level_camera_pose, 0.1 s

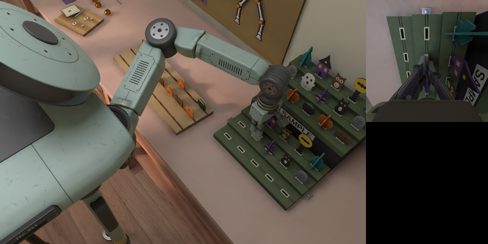R 258 913 595, 0 100 0, 80 0 61, 2. Base. Camera 1800, 0 83 56, 100 -1 0
R564728399500600500580500561002 B500500500

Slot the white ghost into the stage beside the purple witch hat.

R564728399500600500580500561016
